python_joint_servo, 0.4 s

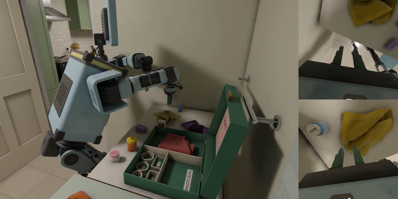R joints 126 9 -114 61 -68 84 108, 586 -88 886, -15 -9 -98, -85 -49 17, 28. L joints 125 17 -85 101 -82 96 40, 450 18 997, 1 0 -100, -70 -72 0, 29. Torso joints 395. Base. Camera -236 -1012 1389, 53 77 -36, 82 -57 0
right.servo_j([2.197, 0.151, -1.982, 1.066, -1.195, 1.472, 1.878])
right.gripper.move(0.028)
left.servo_j([2.176, 0.291, -1.477, 1.757, -1.439, 1.672, 0.705])
left.gripper.move(0.029)
torso.move(0.395)
base.move(0.000, 0.000, 0.000)

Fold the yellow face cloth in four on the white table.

right.servo_j([2.290, 0.396, -1.994, 1.388, -1.265, 1.295, 2.136])
left.servo_j([2.102, 0.222, -1.548, 1.682, -1.527, 1.598, 0.934])
